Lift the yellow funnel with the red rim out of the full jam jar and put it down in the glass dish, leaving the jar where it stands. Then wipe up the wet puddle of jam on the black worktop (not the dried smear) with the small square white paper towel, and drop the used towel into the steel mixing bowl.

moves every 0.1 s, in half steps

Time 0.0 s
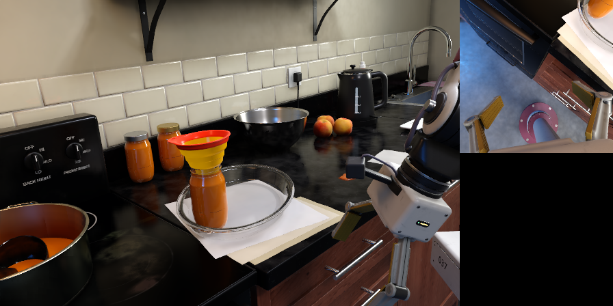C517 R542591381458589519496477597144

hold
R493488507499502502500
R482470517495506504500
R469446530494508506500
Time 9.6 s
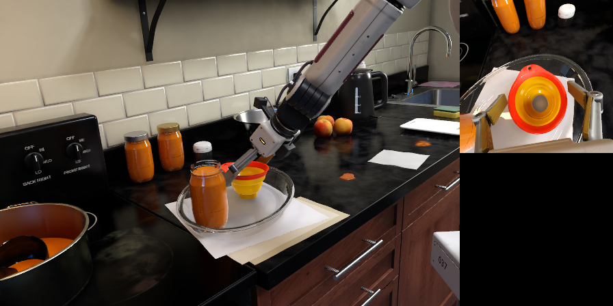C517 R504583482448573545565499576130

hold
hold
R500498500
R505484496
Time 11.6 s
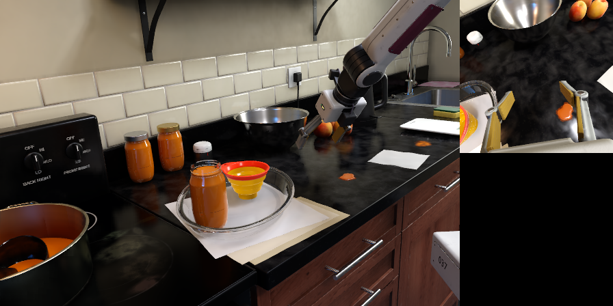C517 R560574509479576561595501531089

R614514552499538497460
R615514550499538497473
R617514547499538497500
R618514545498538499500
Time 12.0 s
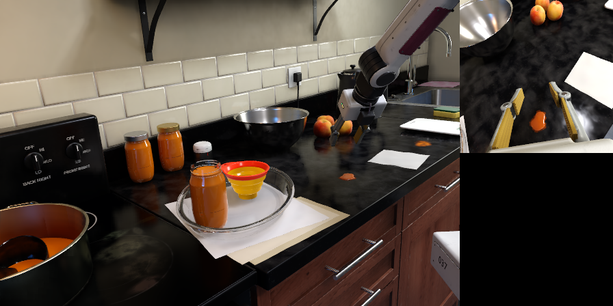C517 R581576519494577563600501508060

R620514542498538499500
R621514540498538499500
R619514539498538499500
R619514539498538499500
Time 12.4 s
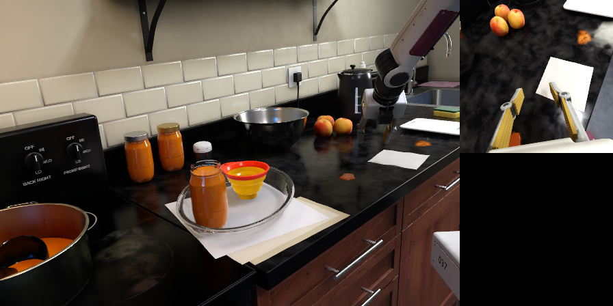C517 R603579526509578562599501484060

R613518537498536499500
R605530532499532497500
R583540526499526497500
R552544516499516497500
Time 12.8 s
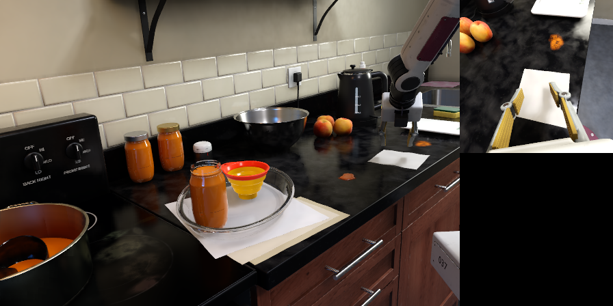C517 R621585532521579558594500466060

R523538509
R508524503
hold
R500500500
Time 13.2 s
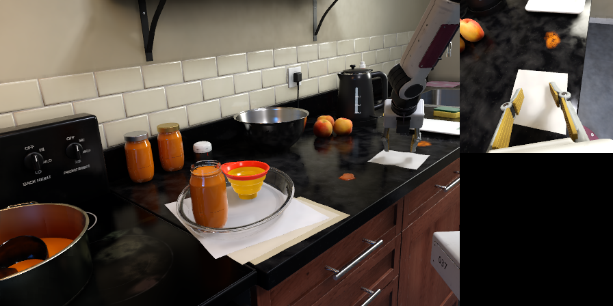C517 R623589533522579558593500464060

hold
hold
R500506500500502500500
R502518501
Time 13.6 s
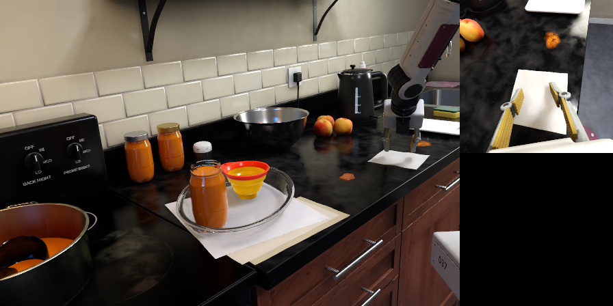C517 R623589533523579557593500464060

R501530503
R503534502
hold
R502506501
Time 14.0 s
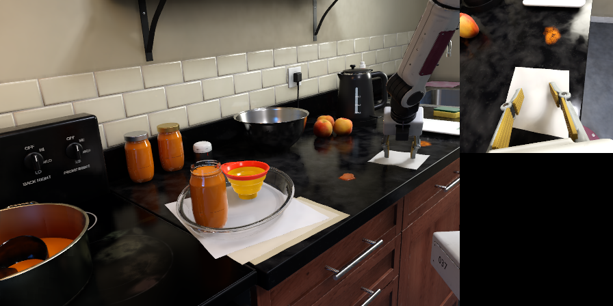C517 R624594533523579557593500463060

hold
R500502500
hold
hold
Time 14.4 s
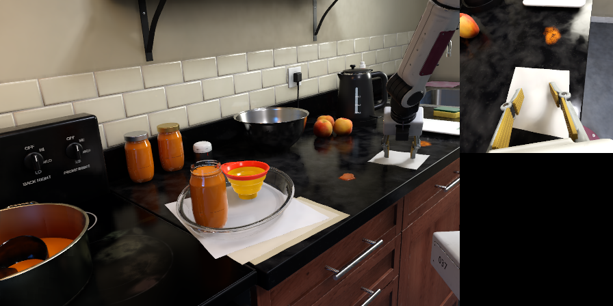C517 R624594533523579557593500463060

R500502500
hold
hold
hold
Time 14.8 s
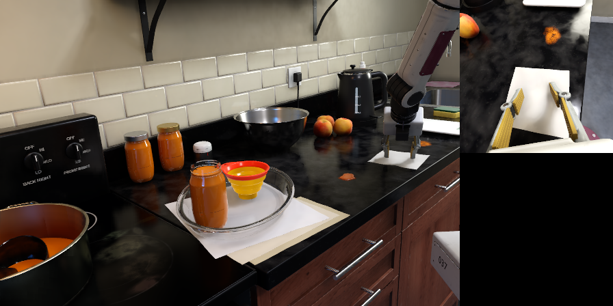C517 R624594533523579558593500463060

R500504500
hold
hold
hold
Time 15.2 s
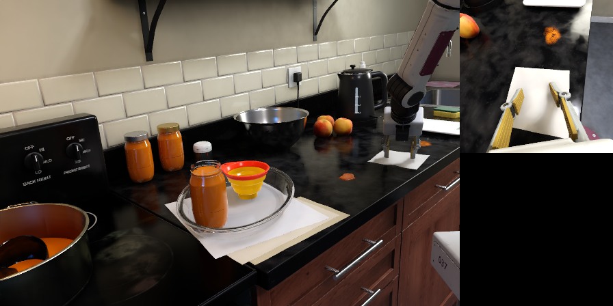C517 R624594533523579558593500463060

R500506500
hold
hold
R500506500500500500490
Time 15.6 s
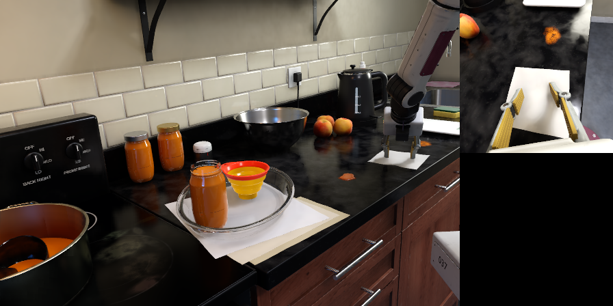C517 R624594533523578558593500463060

R500504500500500500490
R500504500498500499490
hold
hold
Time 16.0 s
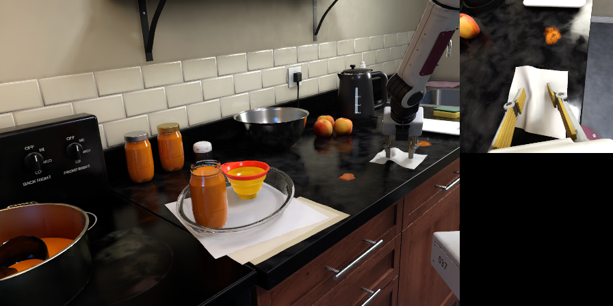C517 R624594533523579558593500463051

R500506500500500500490
R500506500500500500490
R501506498498500499490
hold
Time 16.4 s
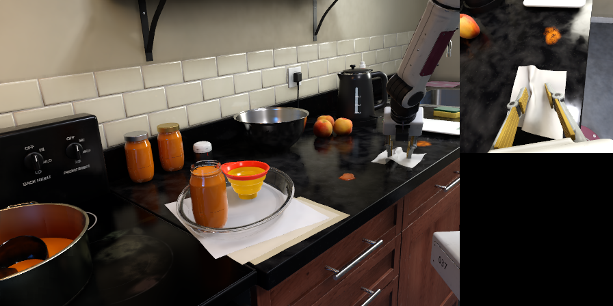C517 R624594533523578558593500463041

R500504500498500499490
R500504500500500500490
R502504501500500500490
R502506501500500500490
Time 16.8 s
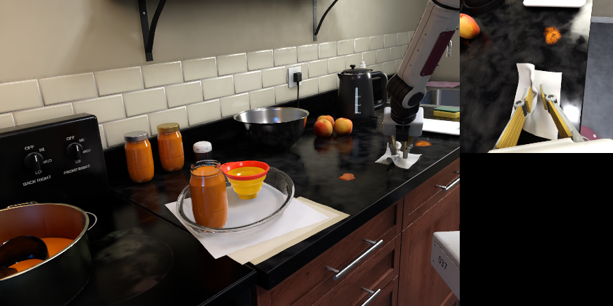C517 R624594533522578558593500463020

R500504500498500499490
R500504500498500499490
R500504500498500499490
hold
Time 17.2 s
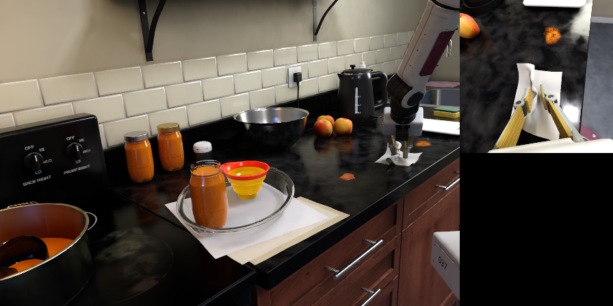C517 R624594533523578558593500463020

hold
hold
R500504500500500500493
R500504500500500500495
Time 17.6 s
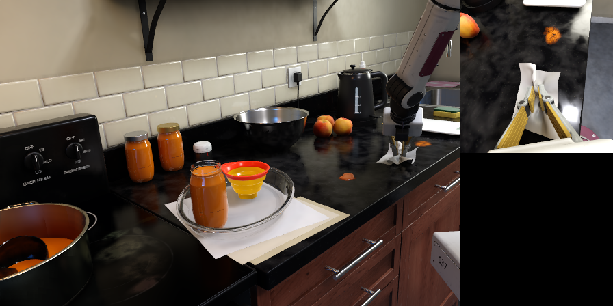C517 R624595533523578558593500463010

R500504500500500500495
R500504500500500500495
hold
hold
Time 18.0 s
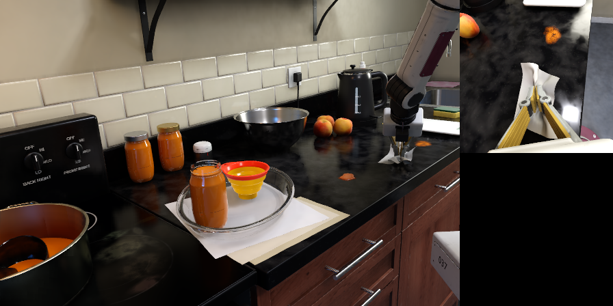C517 R623595533523578558593500463002

R502504501
hold
hold
hold
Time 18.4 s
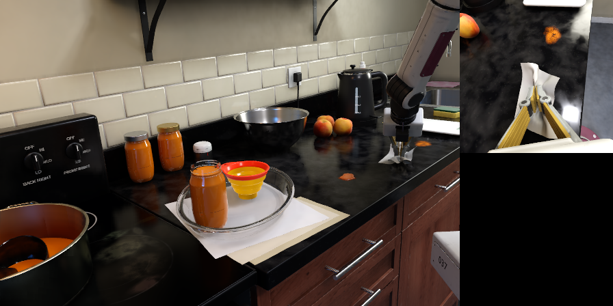C517 R624595533523578558593500464002

hold
hold
hold
hold
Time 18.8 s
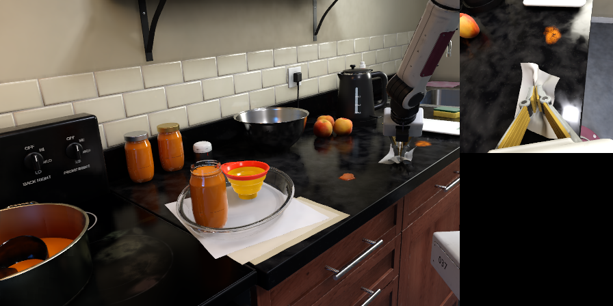C517 R624595533523578558593500464002

hold
hold
hold
R500502500
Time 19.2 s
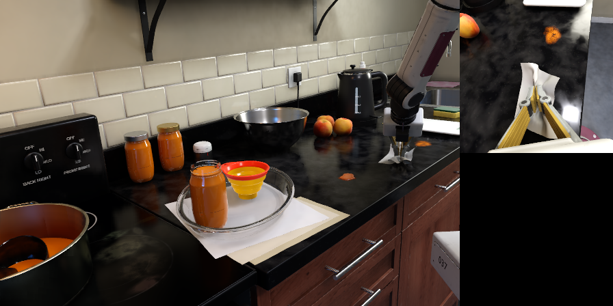C517 R624595533523578558593500464002

hold
R500504500
hold
hold
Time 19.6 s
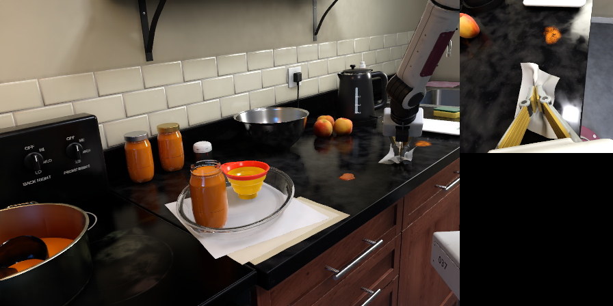C517 R624595533523578558593500463002

hold
hold
hold
hold
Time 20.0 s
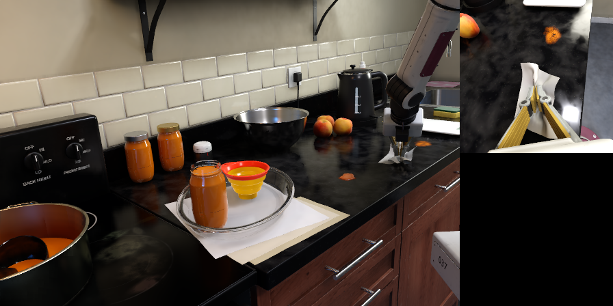C517 R624595533523578558593500463002

hold
hold
hold
hold
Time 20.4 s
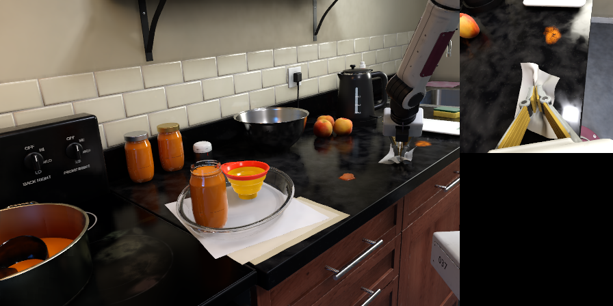C517 R624595533523578558593500463002

hold
hold
hold
R500482500
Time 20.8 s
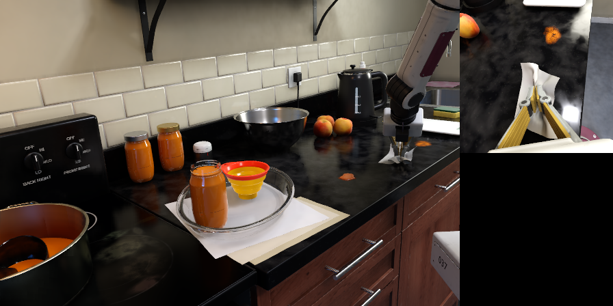C517 R624595533523578558593500463002

R498460499497498501500
R486432492
R469420481499496502500
R440432460500492500500
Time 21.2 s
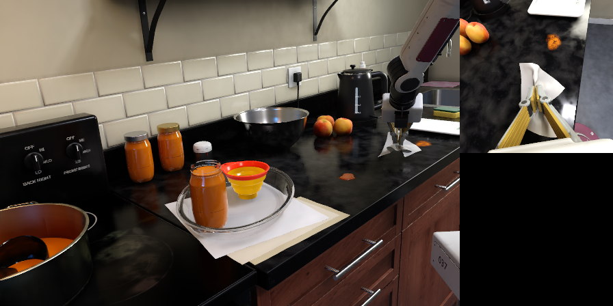C517 R620583531521579558594500465002

R414456445497486501500
R397482434497482501500
R392494431497482501500
R391504430497480501500
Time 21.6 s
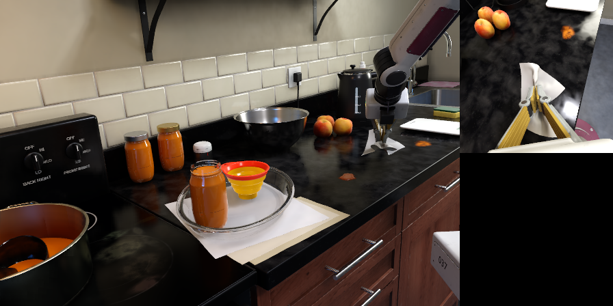C517 R602579519515579559597500475002

R391508430497480501500
R392514431497478501500
R396518433497478501500
R416532446497482501500
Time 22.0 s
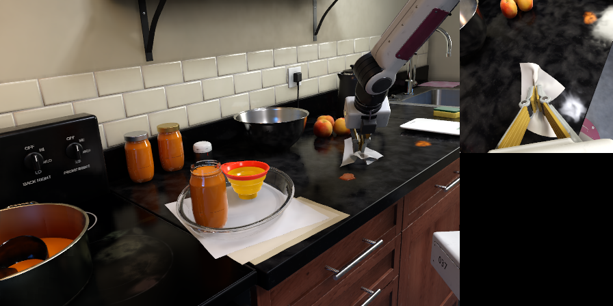C517 R582581506508580560599499488002

R442546461497488501500
R469554481
R486552492
R497548498499498502500
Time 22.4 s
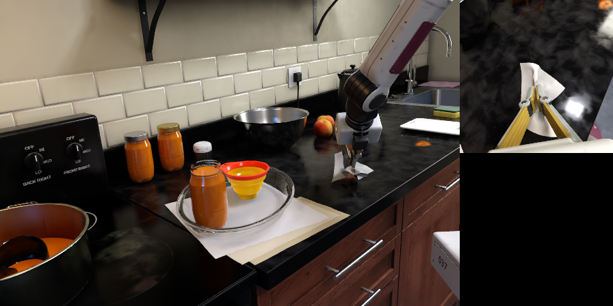C517 R577590502506580559600499492002

R500542500
R500528500
hold
hold
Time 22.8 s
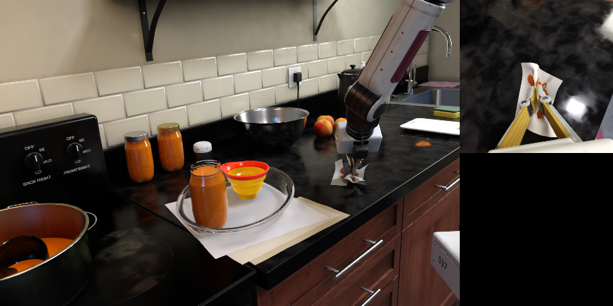C517 R577595502505580559600500492002

hold
R500502500
R500502504
R500502507
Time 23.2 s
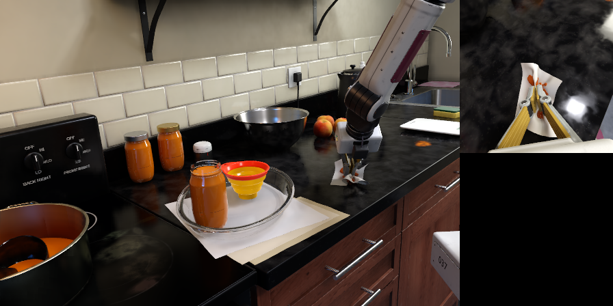C517 R576595503505580559600500493002

R500504507
hold
R501504498
R500504496
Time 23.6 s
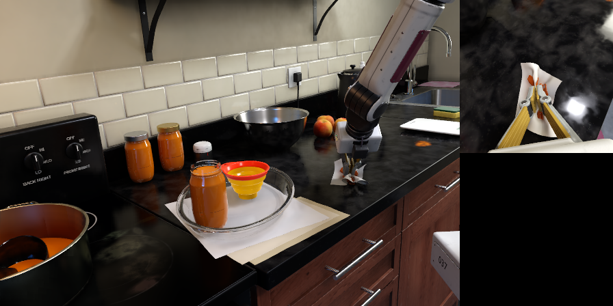C517 R576595503505580559600500493002

R501504491
R500504488
R499504490
hold
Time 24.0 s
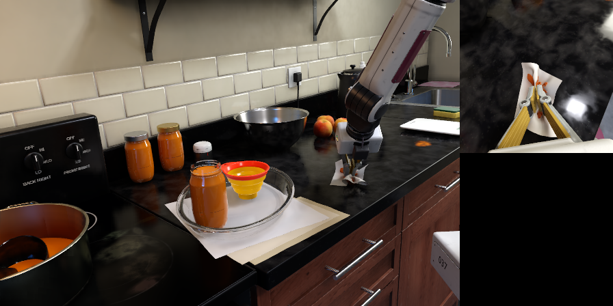C517 R576595502505580560600500492002

R500504500
R501504506
R501504510
R502504513
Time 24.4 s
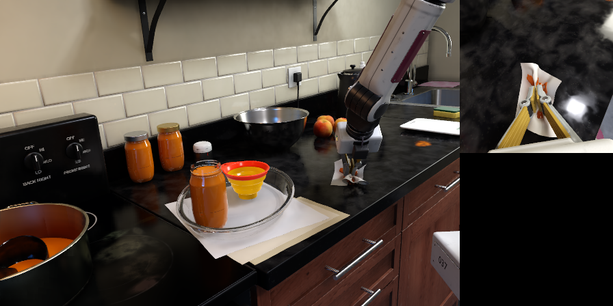C517 R576595502505580559600500493002

hold
hold
R501504498
R500504496
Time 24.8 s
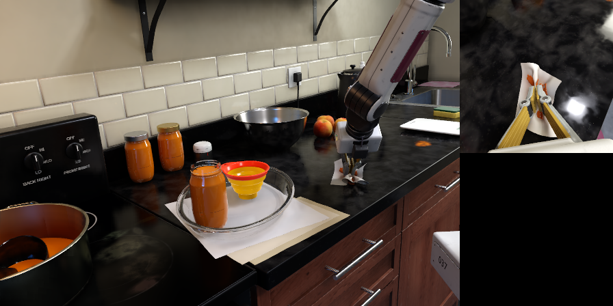C517 R576595503505580559600500493002

R501504491
R500504488
R499504490
hold
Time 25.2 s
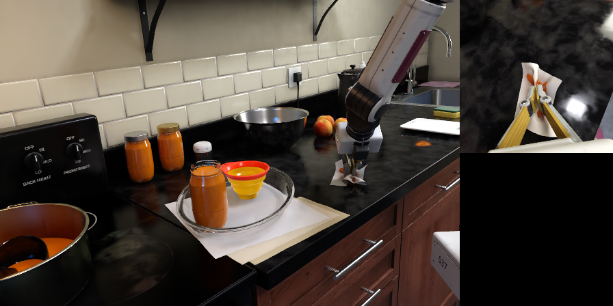C517 R576595501505580560600500492002

R500504500
R501504506
R501504510
R502504513
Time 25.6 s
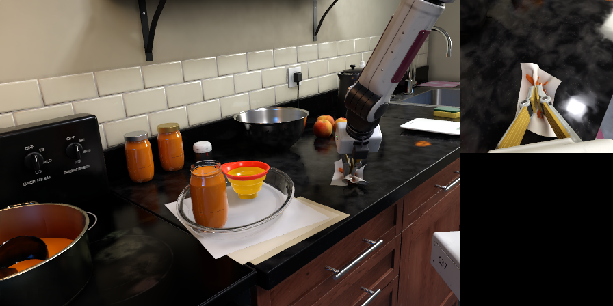C517 R576595502505580559600500493002

R501504510
R501504506
R501504498
R501504494
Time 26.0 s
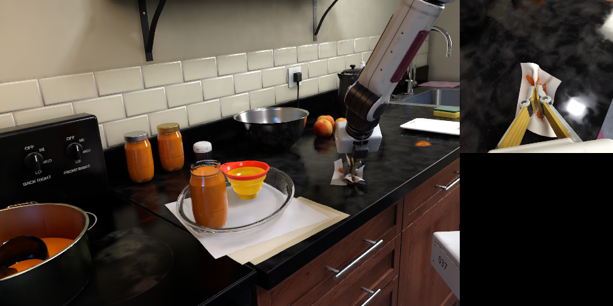C517 R576595503505580559600500493002

R499504490
R500504488
R499504490
hold
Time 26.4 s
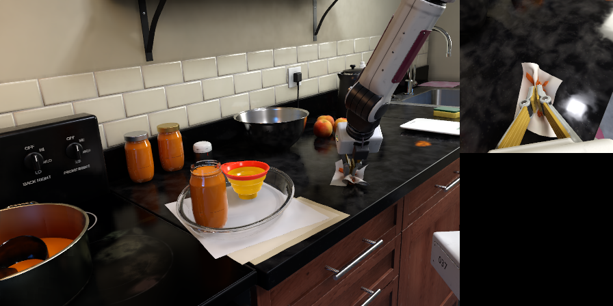C517 R576595501505580560600500492002

R502504501
R501504506
R501504510
R502504513
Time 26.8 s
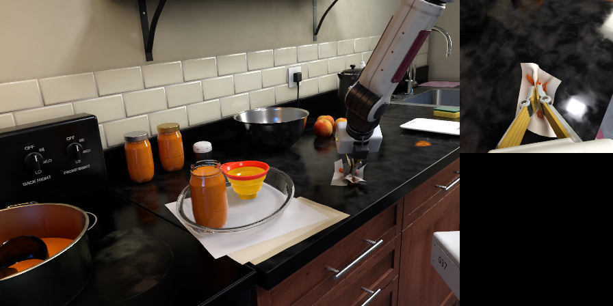C517 R576595502505580559600500493002

hold
R501504506
R500504500
R500504496
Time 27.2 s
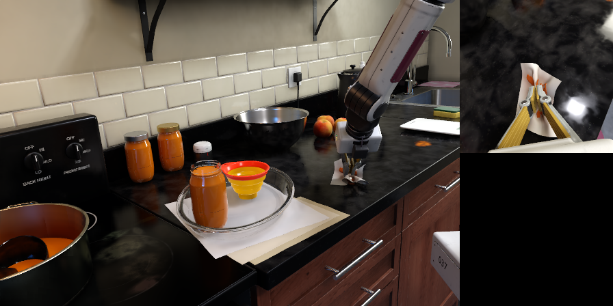C517 R576595503505580559600500493002

R501504491
R500504488
R499504490
hold
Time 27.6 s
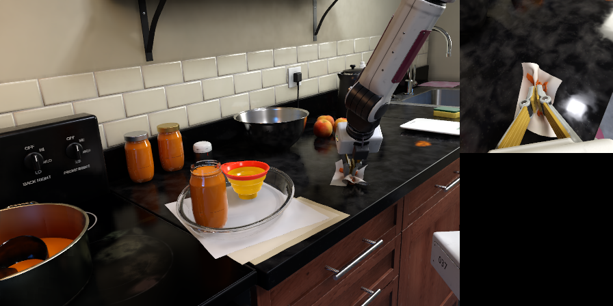C517 R576595502505580560600500492002

R500504500
R501504506
R501504510
R502504513
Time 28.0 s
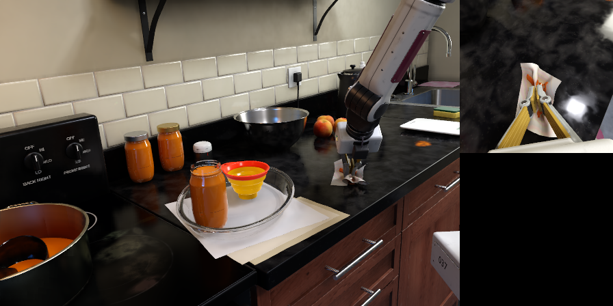C517 R576595502505580559600500493002

hold
hold
R500504500
R500504496
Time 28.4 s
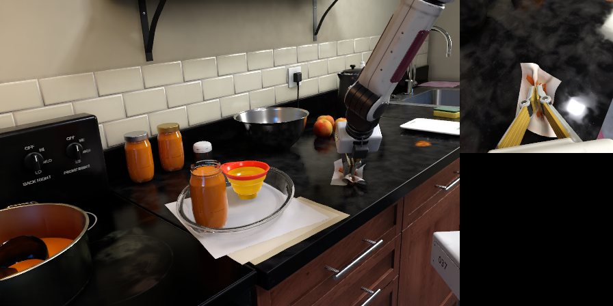C517 R576595503505580559600500493002

R501504491
R500504488
R499504490
hold
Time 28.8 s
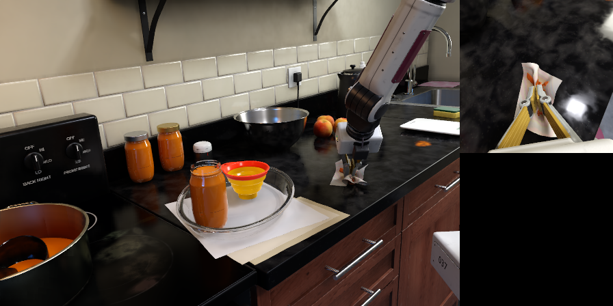C517 R576595501505580560600500492002

R500504500
R501504506
hold
R501504506
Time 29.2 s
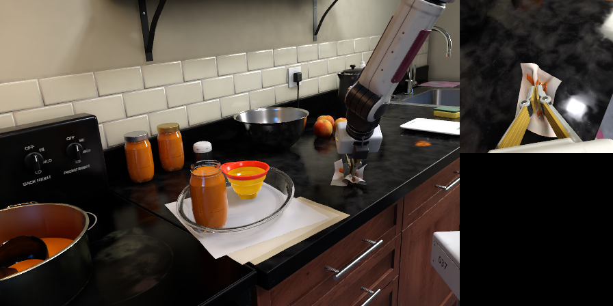C517 R576595502505580559600500493002

hold
hold
hold
R502490501
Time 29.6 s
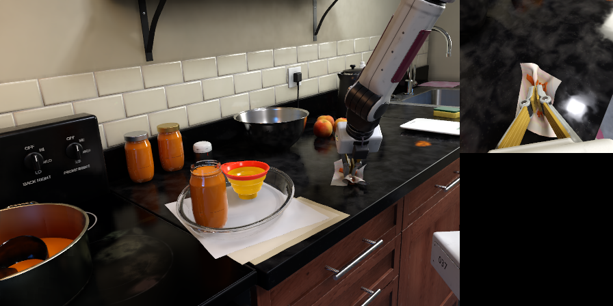C517 R576595502505580559600500493002

R499472502
R493446503
R482432503
R454436507
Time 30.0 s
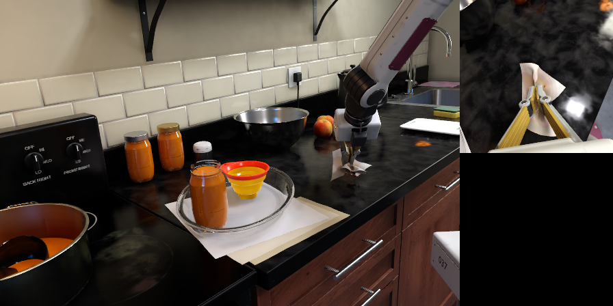C517 R575585503505580559600500493002

R425452510
R407474513
R407488513
R417498512
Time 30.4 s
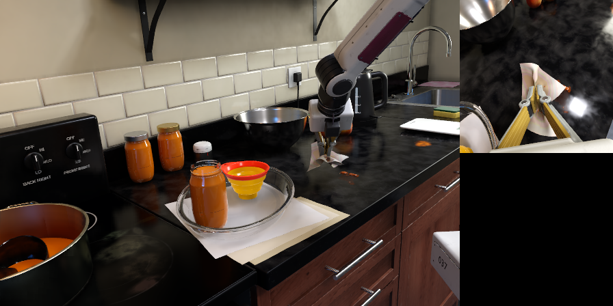C517 R558580505505581559600499492002

R435500509
R461500506
hold
hold
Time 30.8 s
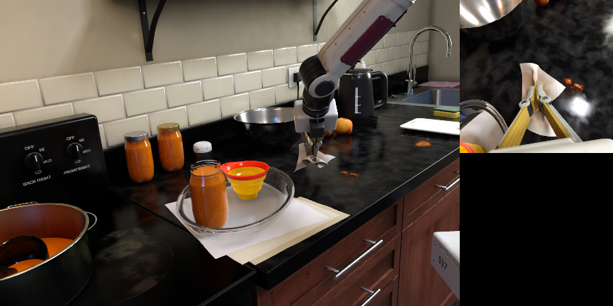C517 R552580506505581559600499492002

hold
hold
hold
R526502504
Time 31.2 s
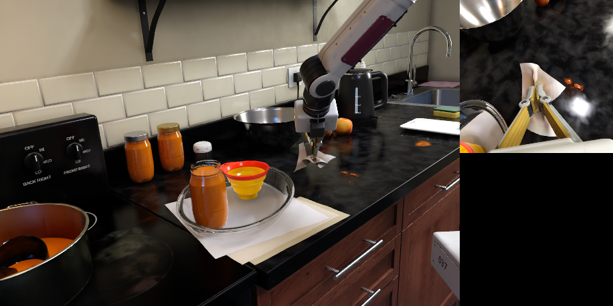C517 R552580506505580559600500492002

R556504509
R591506512
R608508513
R606520512
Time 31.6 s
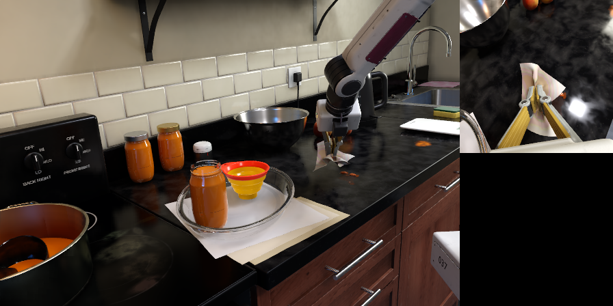C517 R568582508504580559600500493002

R590534511
R555548506
R527552502
R507552500
